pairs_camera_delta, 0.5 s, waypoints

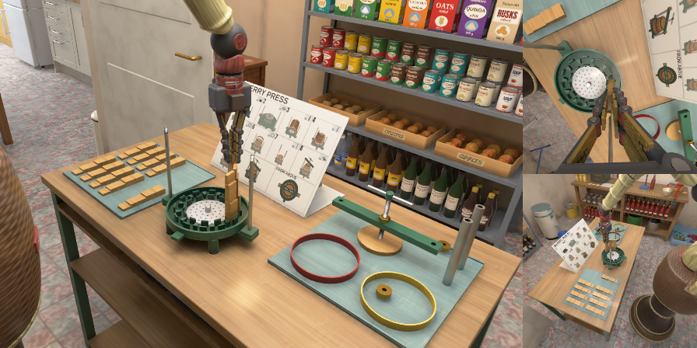R -76 -49 1069, -1 90 43, 88 -20 43, 7. Base. Camera 678, 4 -87 -48

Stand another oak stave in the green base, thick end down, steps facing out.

position x=+0 y=+5 z=+2 rotation rx=+0.7 ry=-0.1 rz=+0.2 grip=-7 | base forward=+0 left=+0 turn_left=+0.0
